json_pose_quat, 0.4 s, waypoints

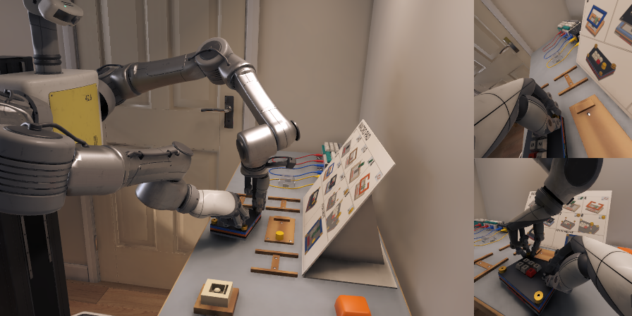R 551 -65 45, 15 58 -80, 97 8 24, 5, tips 17 41 134, 26 61 135, 7 63 136, -11 44 71. L 609 36 43, 0 0 -100, 13 -99 0, 5, tips 17 -39 134, 26 -59 136, 6 -62 135, -11 -43 68. Base. Camera 708 -916 481, -16 94 -30, 98 18 2
{"right": {"position": [0.551, -0.065, 0.045], "rotation": [0.138, -0.618, -0.720, -0.282], "gripper": 0.005, "thumb": [0.017, 0.041, 0.134], "index": [0.026, 0.061, 0.135], "middle": [0.007, 0.063, 0.136], "ring": [-0.011, 0.044, 0.071]}, "left": {"position": [0.609, 0.036, 0.043], "rotation": [0.001, 0.998, 0.065, 0.002], "gripper": 0.005, "thumb": [0.017, -0.039, 0.134], "index": [0.026, -0.059, 0.136], "middle": [0.006, -0.062, 0.135], "ring": [-0.011, -0.043, 0.068]}, "base": [0.000, 0.000, 0.000]}

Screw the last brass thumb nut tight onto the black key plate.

{"right": {"position": [0.552, -0.065, 0.029], "rotation": [0.139, -0.623, -0.719, -0.276], "gripper": 0.026, "thumb": [0.014, 0.021, 0.138], "index": [0.026, 0.062, 0.135], "middle": [0.006, 0.062, 0.136]}, "left": {"position": [0.609, 0.036, 0.042], "rotation": [0.002, 0.943, -0.334, 0.001], "gripper": 0.000, "thumb": [0.018, -0.058, 0.127], "index": [0.024, -0.050, 0.132], "middle": [0.006, -0.053, 0.131], "ring": [-0.011, -0.044, 0.063]}}
